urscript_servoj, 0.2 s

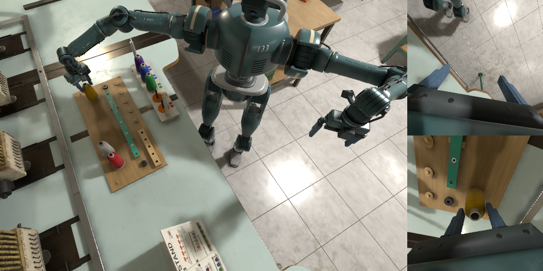R joints 93 88 -123 46 -68 68 -120, 259 -755 108, 0 -1 -100, 96 -27 0, 49. L joints 122 75 -95 112 108 -111 40, 362 359 385, 0 0 -100, 0 100 0, 110. Torso joints 474. Base. Camera 825 32 1068, -44 -11 -89, -29 96 3
servoj([1.6200, 1.5376, -2.1521, 0.8098, -1.1917, 1.1955, -2.0985]) # right
rq_move(141) # right
servoj([2.1288, 1.3031, -1.6552, 1.9464, 1.8881, -1.9336, 0.6959]) # left
rq_move(0) # left
set_torso([0.474])
set_base([0.000, 0.000, 0.0000])

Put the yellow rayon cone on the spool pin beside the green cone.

rq_move(152) # right
